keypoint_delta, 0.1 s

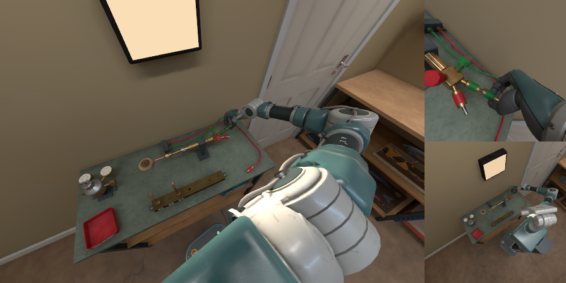R 97 626 543, -5 100 -4, -63 -1 77, 11, tips 17 33 124, 22 60 125, 5 57 124, -11 43 56, -22 42 51. Base. Head -35 55. Camera 751, 0 82 57, 100 0 0

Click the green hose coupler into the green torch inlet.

R491501490491500505506501489t503532486i498482493m500487493r501500500l501499501
